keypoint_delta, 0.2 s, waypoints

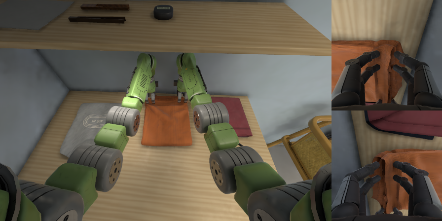R 96 646 556, 0 100 0, 0 0 -100, 30, tips 18 -23 146, 18 23 146, -18 23 146, -18 -23 146. L -90 651 553, 0 100 0, 0 0 100, 31, tips 18 23 147, 18 -23 147, -18 -23 147, -18 23 147. Base. Head 0 54. Camera 711, 0 82 58, 100 0 0

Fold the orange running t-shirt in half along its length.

R500516498500499508500501500t500500500i500500500m500500500r500500500 L500516498500499508500501500t500501500i500500500m500499500r500501500 B500500500
